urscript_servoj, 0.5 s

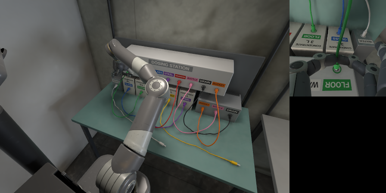R joints 5 64 93 75 -117 101 -60, 671 401 1059, 40 13 -91, -20 98 5, 0, tips 0 -13 158, 30 94 176, 0 7 161, -30 94 177. Torso joints 675. Base. Camera -73 -213 1648, 65 40 -65, 50 -86 -2
servoj([0.0899, 1.1133, 1.6164, 1.3113, -2.0407, 1.7688, -1.0486])
rq_move(255)
set_thumb([0.000, -0.013, 0.158])
set_index([0.030, 0.094, 0.176])
set_middle([0.000, 0.007, 0.161])
set_ring([-0.030, 0.094, 0.177])
set_torso([0.675])
set_base([0.000, 0.000, 0.0000])

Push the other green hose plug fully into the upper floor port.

servoj([0.0478, 1.1204, 1.5892, 1.2452, -2.0375, 1.7553, -1.0720])
rq_move(254)
set_thumb([0.000, 0.000, 0.150])
set_index([0.030, 0.094, 0.177])
set_middle([0.000, -0.013, 0.147])
set_base([0.000, 0.000, 0.0003])
